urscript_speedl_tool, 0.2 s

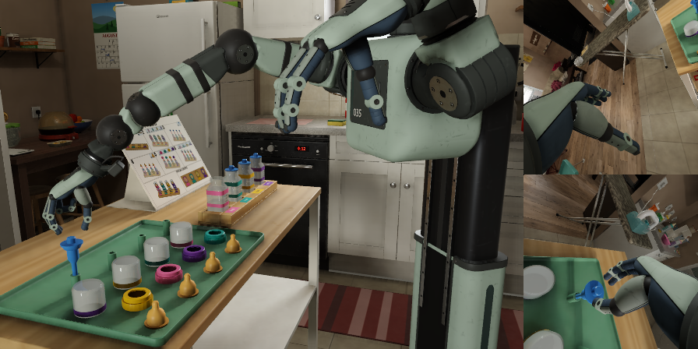R -374 296 851, 0 100 1, -96 1 -29, 34, tips 13 16 104, 20 62 105, 6 63 106, -8 34 55. L 68 48 445, 0 100 0, 96 0 27, 81, tips 13 10 103, 18 -89 104, 3 -90 105, -11 -90 102. Base. Camera 442, 0 23 97, 100 1 0

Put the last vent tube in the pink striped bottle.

speedl(in_tool([-0.003, 0.001, 0.014, 0.00, 0.00, 0.00]), a=5) # right
rq_move(153) # right
set_thumb([0.000, 0.007, 0.000]) # right
set_index([0.000, -0.007, 0.000]) # right
set_middle([0.000, -0.010, -0.002]) # right
set_ring([0.000, 0.000, 0.000]) # right
speedl(in_tool([0.000, 0.000, 0.000, 0.00, 0.00, 0.00]), a=5) # left
rq_move(0) # left
set_thumb([0.000, 0.000, 0.000]) # left
set_index([0.000, 0.000, 0.000]) # left
set_middle([0.000, 0.000, 0.000]) # left
set_ring([0.000, 0.000, 0.000]) # left
set_base([0.000, 0.000, 0.00])
